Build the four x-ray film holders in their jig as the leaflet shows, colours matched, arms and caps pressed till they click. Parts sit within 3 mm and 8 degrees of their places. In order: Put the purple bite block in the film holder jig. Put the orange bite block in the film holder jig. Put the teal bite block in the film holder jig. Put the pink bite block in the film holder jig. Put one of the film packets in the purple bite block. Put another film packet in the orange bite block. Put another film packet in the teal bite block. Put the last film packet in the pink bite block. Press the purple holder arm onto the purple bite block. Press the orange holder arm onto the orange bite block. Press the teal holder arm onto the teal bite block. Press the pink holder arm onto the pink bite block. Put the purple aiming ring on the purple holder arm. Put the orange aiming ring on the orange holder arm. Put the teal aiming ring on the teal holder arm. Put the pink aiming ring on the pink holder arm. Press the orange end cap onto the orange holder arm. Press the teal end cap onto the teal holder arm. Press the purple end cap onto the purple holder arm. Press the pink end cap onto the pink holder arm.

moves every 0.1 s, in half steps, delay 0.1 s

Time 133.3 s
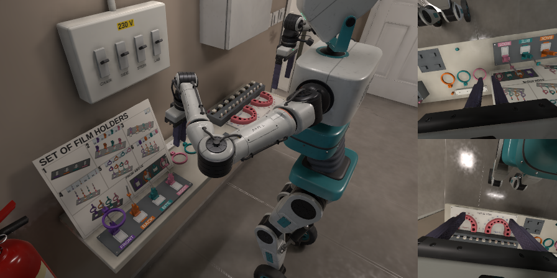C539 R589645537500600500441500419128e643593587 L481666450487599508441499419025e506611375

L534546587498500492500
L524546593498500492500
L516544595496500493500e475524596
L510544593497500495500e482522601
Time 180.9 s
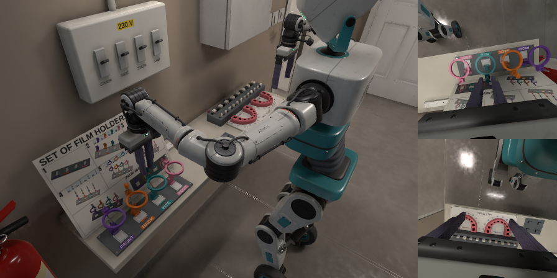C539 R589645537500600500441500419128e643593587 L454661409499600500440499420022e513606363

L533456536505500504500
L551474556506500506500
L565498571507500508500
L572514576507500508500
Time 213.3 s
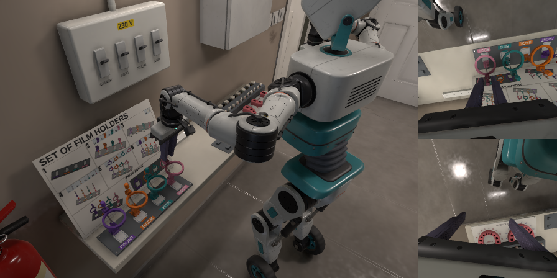C539 R618645542500600500418500443128e686594572 L468662425483598513439500420022e529589361

L515470466495500496500e523500489
L532476435492500491538
L543484410490498487500
L548492400489498485500
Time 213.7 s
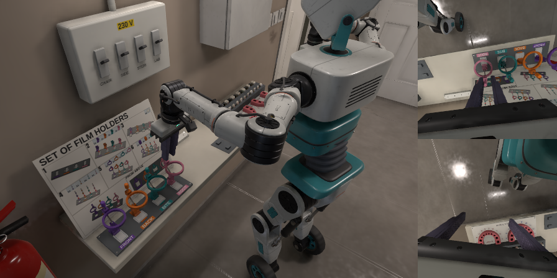C539 R618645542500600500418500443128e686593572 L473656415487599509440500420023e538587357

L548498400488498484500e556492486
L543498408489498485500e550496490
L531498431491500489500e536490495
L521500456495500491500
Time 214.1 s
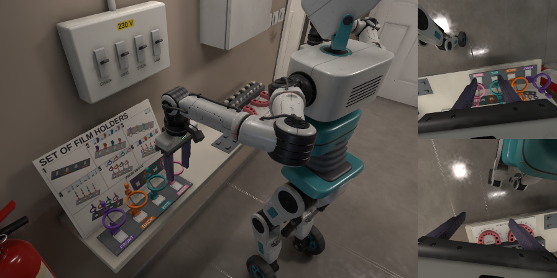C539 R618646542500600500418500443128e686594572 L483655395497600502441500419060e550585355

L509500479
hold
hold
hold
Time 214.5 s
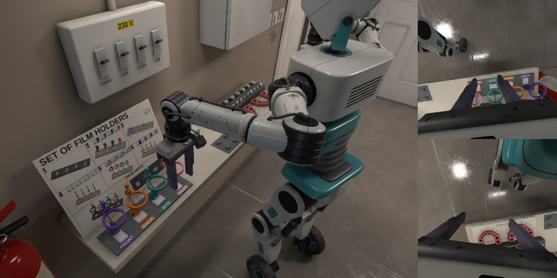C539 R618645542500600500418500443128e686594572 L485655391500600500441501419060e551585355

hold
hold
hold
hold
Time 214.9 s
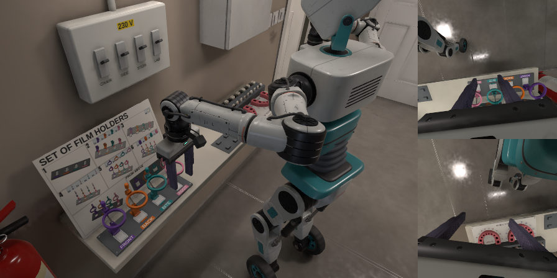C539 R618645542500600500418500443128e686594572 L485655391500600500441500419060e551585355

hold
hold
hold
hold
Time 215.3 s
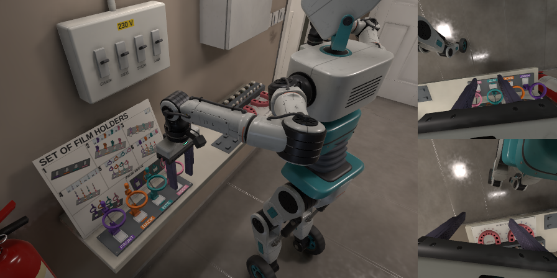C539 R618645542500600500418500443128e686594572 L485655391500600500441500419060e551584355

done
